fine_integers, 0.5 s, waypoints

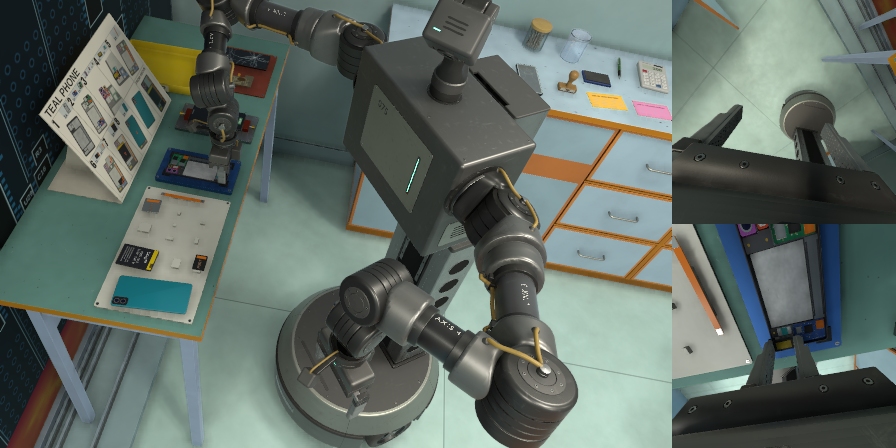R 349 -371 838, 0 0 -100, -57 -82 0, 27. L 408 335 1039, 0 0 -100, 0 -100 0, 110. Base. Camera 738 650 2011, -39 -50 -77, -88 46 15
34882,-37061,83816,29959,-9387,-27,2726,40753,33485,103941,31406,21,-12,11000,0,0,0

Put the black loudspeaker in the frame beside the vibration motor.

34887,-37158,83379,29949,-9401,-32,3726,40768,33483,103933,31406,21,-11,11000,-3,0,-3
